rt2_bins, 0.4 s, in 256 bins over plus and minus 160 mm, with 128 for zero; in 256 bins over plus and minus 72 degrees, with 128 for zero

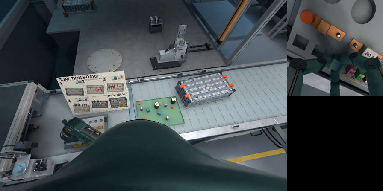R 273 384 50, 0 0 -100, 10 -99 0, 20, tips 0 -15 150, 18 10 151, -16 9 151. Base. Camera 95 -7 855, 50 -4 -87, -8 -100 0

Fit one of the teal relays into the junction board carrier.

0 128 128 131 128 128 128 246 128 128 128 128 128 128 128 128 128 128 128 128
